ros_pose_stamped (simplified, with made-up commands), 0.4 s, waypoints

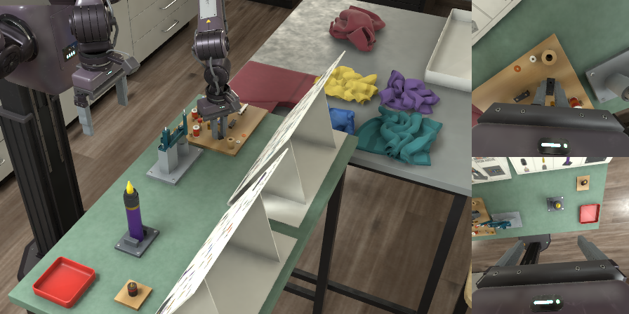R 442 -289 328, 0 0 -100, 0 -100 0, 110. L 493 115 22, 0 1 -100, -59 -81 -1, 16. Base. Camera 1134 -1083 1047, -34 69 -63, 90 44 0
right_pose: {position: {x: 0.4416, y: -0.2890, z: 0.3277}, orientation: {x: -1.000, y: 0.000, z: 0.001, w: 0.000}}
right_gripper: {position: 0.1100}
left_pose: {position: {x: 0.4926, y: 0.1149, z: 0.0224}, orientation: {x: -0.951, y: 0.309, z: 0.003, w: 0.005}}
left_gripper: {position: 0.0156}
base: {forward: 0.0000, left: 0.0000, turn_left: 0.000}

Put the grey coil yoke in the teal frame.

right_pose: {position: {x: 0.4417, y: -0.2889, z: 0.3278}, orientation: {x: -1.000, y: 0.000, z: 0.001, w: 0.000}}
left_pose: {position: {x: 0.4917, y: 0.1129, z: 0.0555}, orientation: {x: -0.944, y: 0.329, z: 0.003, w: 0.003}}
left_gripper: {position: 0.0076}
base: {forward: 0.0000, left: 0.0001, turn_left: 0.000}
